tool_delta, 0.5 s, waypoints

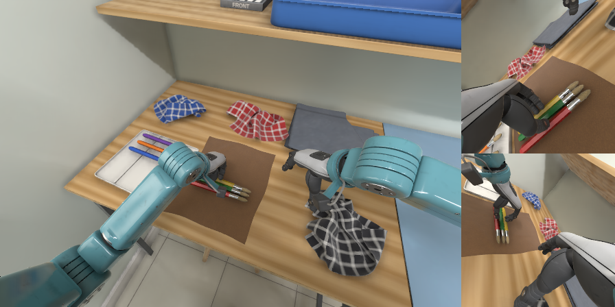R 164 421 269, 0 100 0, -33 0 94, 96, tips 15 -12 123, 21 106 124, 4 106 125. L -42 513 343, 0 100 0, -38 0 -93, 21, tips 15 -29 124, 21 -65 125, 4 -65 125. Base. Head 9 49. Camera 1324, 0 75 66, 100 0 0

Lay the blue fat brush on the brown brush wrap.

Rt500500500i500500500m500500500 L479499469502500500501t500500500i500500500m500500500 B500500500
